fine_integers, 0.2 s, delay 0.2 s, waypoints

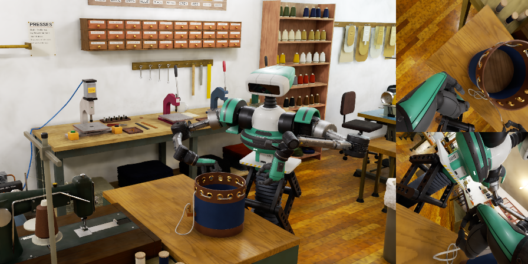R 335 -125 964, -3 53 -85, -74 57 37, 0, tips 17 35 106, 19 55 108, 6 44 66, -10 42 59, -22 41 54. L 442 148 1068, -26 -80 -54, -43 -40 81, 9, tips 15 -30 125, 15 -65 126, 6 -43 75, -10 -40 66, -22 -39 59. Base. Camera 2010 835 1708, -81 -52 -25, -54 84 2
33495,-12534,96383,-11528,26020,7567,0,1746,3527,10613,1911,5496,10767,647,4447,6630,-1033,4193,5918,-2178,4067,5359,44157,14782,106773,20436,-6352,-79,944,1516,-2985,12456,1533,-6518,12599,641,-4340,7472,-965,-4029,6594,-2158,-3916,5904,0,0,0

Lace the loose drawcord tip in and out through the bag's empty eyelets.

35105,-3811,101268,-5840,27378,10438,0,1743,4029,10410,1910,4997,10569,648,4449,6433,-1025,4292,5663,-2168,4152,5183,40826,7947,105232,18331,-2028,-1317,943,1499,-2911,12429,1515,-6550,12599,638,-4332,7472,-974,-4031,6531,-2139,-3923,5851,15,3,1
